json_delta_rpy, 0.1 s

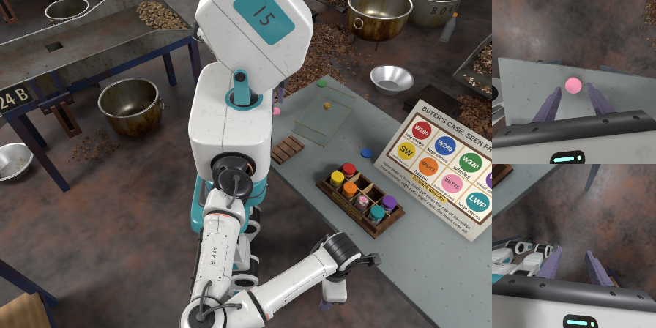R 291 -400 178, 0 0 -100, 0 -100 0, 57. L 168 473 45, 0 0 -100, 55 84 0, 64. Base. Camera 137 -712 1109, -6 62 -78, 100 6 -3

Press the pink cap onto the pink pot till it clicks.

{}
